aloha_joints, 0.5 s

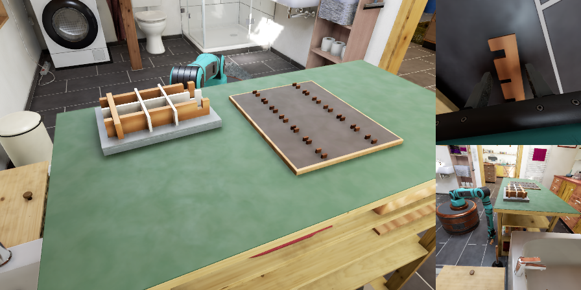R joints 5 69 108 6 2 -114, 700 -58 34, 0 0 -100, -98 -21 0, 56. Base. Camera 1592 115 1253, -79 -4 -62, -5 100 0
[0.091, 1.209, 1.889, 0.112, 0.037, -1.989, 0.51, 0.000, 0.000, 0.000]

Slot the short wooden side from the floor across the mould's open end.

[0.092, 1.233, 1.873, 0.190, 0.026, -2.067, 0.51, 0.000, 0.000, 0.000]
